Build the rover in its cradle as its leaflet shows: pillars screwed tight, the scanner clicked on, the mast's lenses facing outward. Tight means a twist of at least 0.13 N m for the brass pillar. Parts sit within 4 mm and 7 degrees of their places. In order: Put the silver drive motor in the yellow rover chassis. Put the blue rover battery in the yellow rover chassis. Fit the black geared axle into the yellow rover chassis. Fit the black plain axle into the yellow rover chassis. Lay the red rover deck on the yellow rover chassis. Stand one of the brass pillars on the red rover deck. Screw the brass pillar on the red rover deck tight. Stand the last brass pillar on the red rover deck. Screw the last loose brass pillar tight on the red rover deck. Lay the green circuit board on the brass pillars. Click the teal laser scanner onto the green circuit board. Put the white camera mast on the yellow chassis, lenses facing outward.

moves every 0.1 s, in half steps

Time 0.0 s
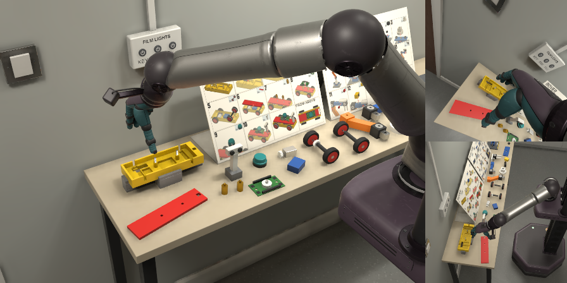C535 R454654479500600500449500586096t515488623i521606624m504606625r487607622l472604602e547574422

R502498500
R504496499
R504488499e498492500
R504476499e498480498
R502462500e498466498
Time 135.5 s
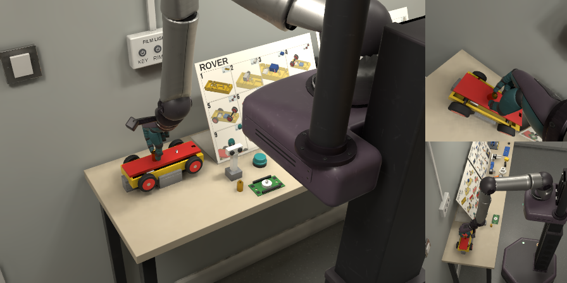C535 R454696519500600500449500586012t515528624i515565626m507545572r490540566l479540558e482558486

R505498495l500499501
R505496493
R505496493m500499501
hold
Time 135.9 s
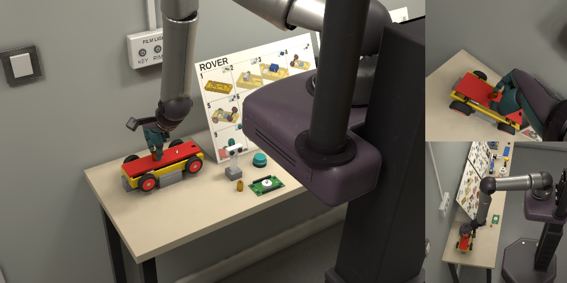C535 R454696519500600500449500586012t515528625i515566626m507544573r490540566l479539559e482558486

hold
Rm500499501
hold
Rt500503500i500496500
Rt500506500i501494500
Ri501493500
Rt500505500i500498499
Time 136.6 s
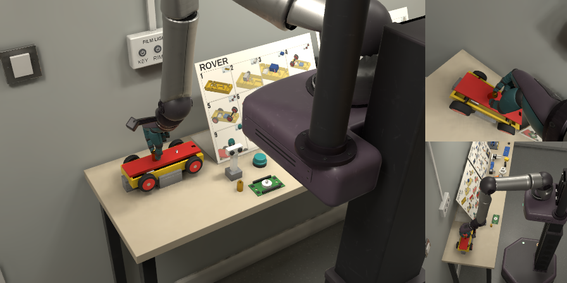C535 R454696519500600500449500586006t515532625i515563626m507543574r490540566l479539559e482558486

Rt500505500
Rt500505498i501491497m500500499r500500499
Rt501510496i503484496m500500497r500500497l500500498
Rt502516494i504478493l501500497
Rm500500497r500500497
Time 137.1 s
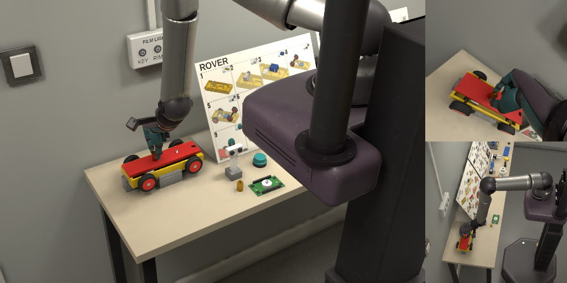C535 R454696519500600500450500586003t515534624i516561626m507543572r490540564l479539558e482558486

Rm500500497r500500497l501501497
Rm500500497r500500497
Rm500500497r500500497l500500498
Rm500500497r500500497l500500498
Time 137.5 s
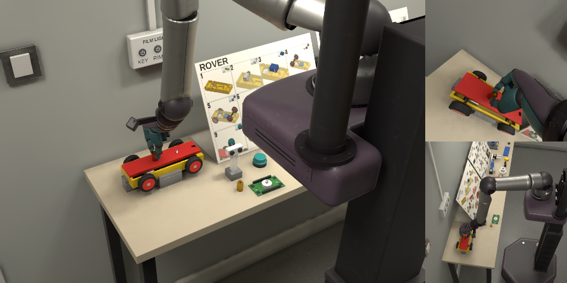C535 R454696519500600500450500586003t515534624i517561626m507543569r490540561l479540555e482558486

hold
Rm500500497r500501498l500501498
hold
hold
Rt502516494m500501498r499501499l500501499
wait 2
Rm500501499r500501499
hold
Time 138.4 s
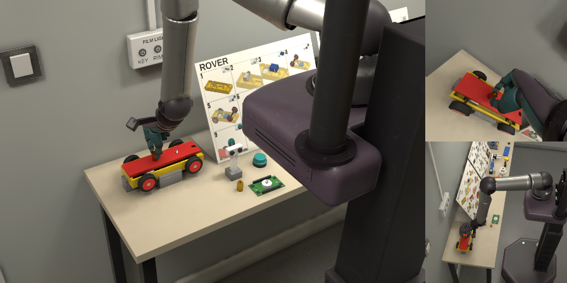C535 R454696519500600500450500586004t515534624i517561626m507545563r490542557l478542551e482558486

hold
Rt502514496i502486496m500500501r500500501l500500501
Rt500499499i500501499m500499502r500499502
Rt499495500i501505500m500499503r500499503l500499502
Rt495496500i504503500m500500503l501499502
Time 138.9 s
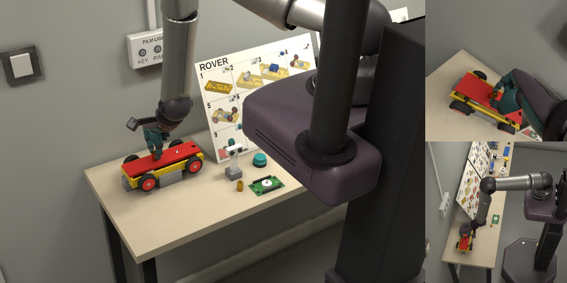C535 R454696519500600500450500586006t515533624i517564626m507544565r490541558l478541553e482558485

Rt491500500i509499500r500500502l501499502
Rt488505500i511495500m500500502r500500502
Rt490506500i509494500m500500502l500500501
Rt498508500i502492499r500500502l500500501
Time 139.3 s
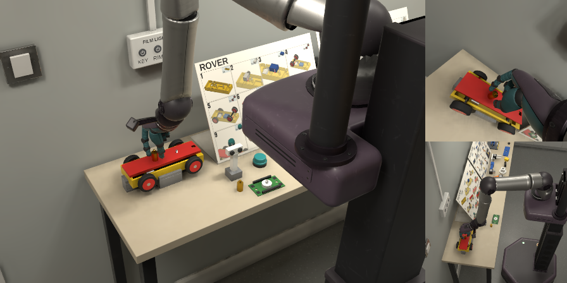C535 R454696518500600500449500586002t502535624i529560626m507545568r490541561l479540555e482558485

Rt507512499i495487497l500500501
Rt514516497i492483494m500500501
Rt515510499i494487496
Rt514509498l500500501
